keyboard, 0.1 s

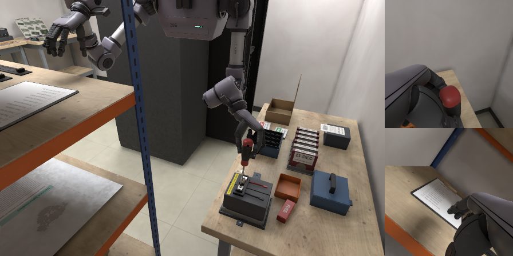R -408 212 833, -12 97 -23, -33 -26 -91, 96, tips 15 -12 123, 26 105 124, 5 106 125, -16 106 122, -40 102 103. L 181 479 640, -19 86 -47, -92 1 39, 24, tips 16 -26 124, 22 -66 125, 5 -65 125, -12 -43 56, -28 -40 51. Base. Camera 755, 0 52 85, 100 0 0

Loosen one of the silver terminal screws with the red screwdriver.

L> q13 x15
